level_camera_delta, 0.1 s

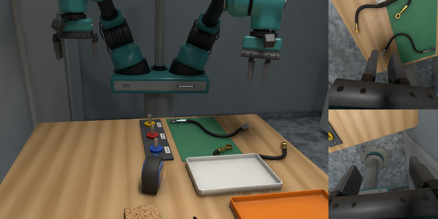R -258 170 858, 0 100 0, -100 0 -5, 94. L 255 198 748, -6 99 -14, -93 0 36, 24. Camera 387, 1 37 93, 100 -2 0

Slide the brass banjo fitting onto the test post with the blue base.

R500500500 L485524484495516503500
